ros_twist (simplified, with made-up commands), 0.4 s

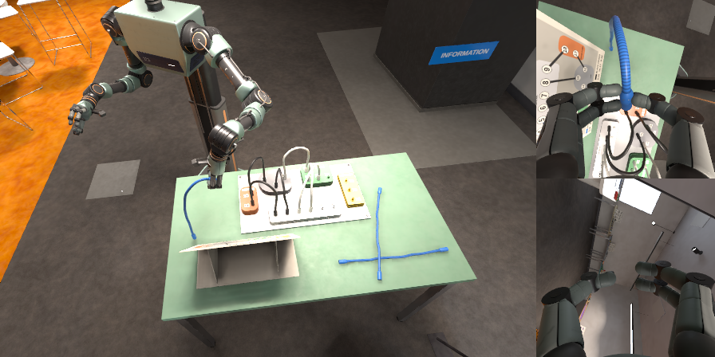R 534 -162 420, 90 44 -1, -17 36 92, 23, tips 0 -20 129, 12 19 131, -12 20 131. L 502 461 358, 11 -33 -94, -75 -65 14, 10, tips 0 15 130, 12 -12 131, -12 -12 132. Base. Camera 990 959 1188, -55 -29 -78, -43 90 -4

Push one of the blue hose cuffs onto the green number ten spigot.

right_twist: {linear: {x: -0.001, y: -0.001, z: 0.001}, angular: {x: 0.00, y: 0.00, z: 0.00}}
right_gripper: {position: 0.023}
right_thumb: {thumb_x: 0.000, thumb_y: 0.000, thumb_z: 0.000}
right_index: {index_x: 0.000, index_y: 0.000, index_z: 0.000}
right_middle: {middle_x: 0.000, middle_y: 0.000, middle_z: 0.000}
left_twist: {linear: {x: -0.001, y: -0.001, z: 0.001}, angular: {x: 0.00, y: 0.00, z: 0.00}}
left_gripper: {position: 0.000}
left_thumb: {thumb_x: 0.000, thumb_y: 0.000, thumb_z: 0.000}
left_index: {index_x: 0.000, index_y: 0.000, index_z: 0.000}
left_middle: {middle_x: 0.000, middle_y: 0.000, middle_z: 0.000}
cmd_vel: {linear: {x: -0.056, y: 0.087}, angular: {z: -0.009}}
